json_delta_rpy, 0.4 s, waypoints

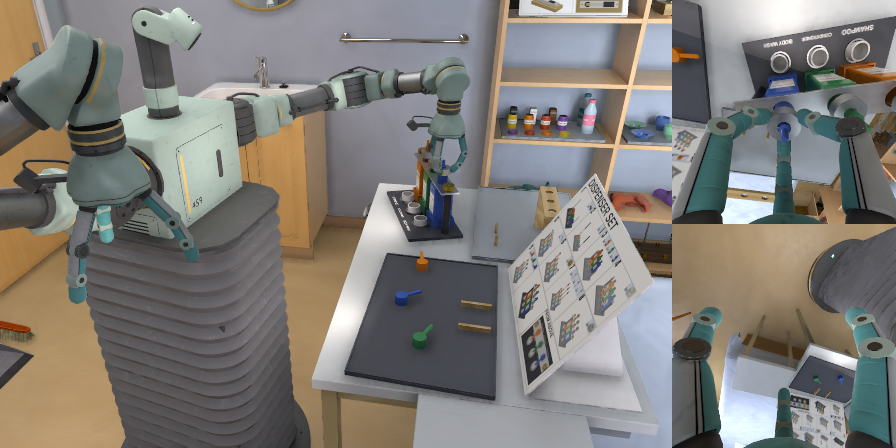R 278 -418 1175, 0 0 -100, 0 100 0, 142, tips 0 -82 147, 71 41 147, -71 41 147. L 503 487 981, -1 0 -100, -77 64 0, 32, tips 0 24 146, 21 -12 146, -20 -12 146. Base. Camera 764 -868 1537, -35 81 -47, 93 38 -2

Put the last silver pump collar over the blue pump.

{"right": {"position": {"x": -0.3, "y": -0.3, "z": 0.0}, "thumb": {"thumb_x": 0.0, "thumb_y": 0.1, "thumb_z": 0.0}}, "left": {"position": {"x": -0.7, "y": -0.4, "z": -5.5}, "grip": 0.12, "thumb": {"thumb_x": 0.0, "thumb_y": -11.8, "thumb_z": -4.6}, "index": {"index_x": -16.5, "index_y": 8.8, "index_z": -7.2}, "middle": {"middle_x": 15.5, "middle_y": 8.8, "middle_z": -7.1}}, "base": {"forward": 0.1, "left": 0.2, "turn_left": 0.0}}
